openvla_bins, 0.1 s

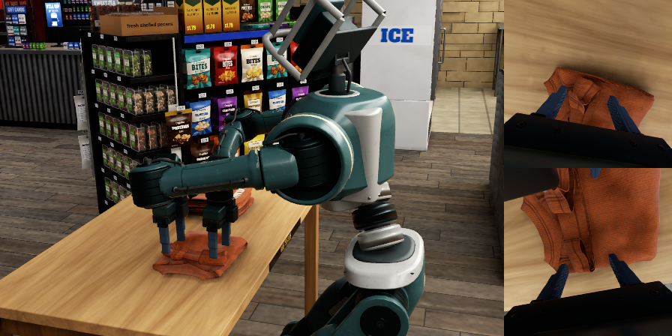R -82 202 1537, -1 96 29, 33 -27 91, 73. L -205 194 1573, 5 96 28, 34 -28 90, 73. Base. Camera 688, -2 -96 -29

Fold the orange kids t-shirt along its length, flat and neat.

128 127 128 124 128 129 170 129 128 128 125 128 130 170 128 128 128
